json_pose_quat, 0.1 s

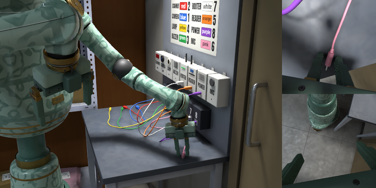R 358 -232 1165, -24 26 -93, 39 91 16, 110. L 508 255 835, 13 1 -99, 97 21 13, 25. Base. Camera 766 -740 1394, -38 88 -30, 92 39 -2
{"right": {"position": [0.358, -0.232, 1.165], "rotation": [0.145, -0.186, -0.966, -0.108], "gripper": 0.110}, "left": {"position": [0.508, 0.255, 0.835], "rotation": [0.046, 0.628, 0.775, 0.044], "gripper": 0.025}, "base": [0.000, 0.000, 0.000]}

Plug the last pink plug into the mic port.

{"right": {"rotation": [0.144, -0.186, -0.966, -0.108]}, "left": {"position": [0.508, 0.255, 0.837], "rotation": [0.054, 0.624, 0.779, 0.038]}}
